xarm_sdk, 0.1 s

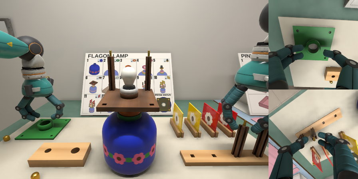R 469 -263 112, 0 7 -100, 45 89 7, 26, tips 0 -22 145, 12 21 147, -12 21 147. L 600 313 49, 0 0 -100, 0 -100 0, 48, tips 0 34 130, 12 -32 131, -12 -32 131. Base. Head 0 17. Camera 199 0 282, 96 0 -30, 0 -100 0
right.set_servo_cartesian([468.6, -263.2, 111.7, 176.3, -1.8, 153.3])
right.set_gripper_position(176)
right.move_thumb(0.0, -22.3, 145.3)
right.move_index(11.5, 20.9, 146.8)
right.move_middle(-11.5, 20.8, 146.8)
left.set_servo_cartesian([599.6, 312.9, 49.4, -179.9, 0.2, 0.2])
left.set_gripper_position(325)
left.move_thumb(0.0, 33.6, 130.0)
left.move_index(11.5, -31.6, 130.8)
left.move_middle(-11.5, -32.0, 130.9)
base.move(0.0, 0.0, 0.0)
head.move(0.0, 17.2)

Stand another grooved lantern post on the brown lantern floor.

right.set_servo_cartesian([468.6, -263.2, 108.7, 176.2, -1.7, 153.3])
right.set_gripper_position(179)
right.move_thumb(0.0, -22.6, 145.7)
right.move_index(11.5, 21.0, 146.9)
right.move_middle(-11.5, 21.3, 147.0)
left.set_servo_cartesian([599.4, 313.0, 49.3, -179.9, 0.3, 0.2])
left.set_gripper_position(327)
left.move_thumb(0.0, 33.8, 130.3)
left.move_index(11.5, -31.7, 130.7)
left.move_middle(-11.5, -31.9, 131.0)
base.move(-0.1, -0.1, 0.0)
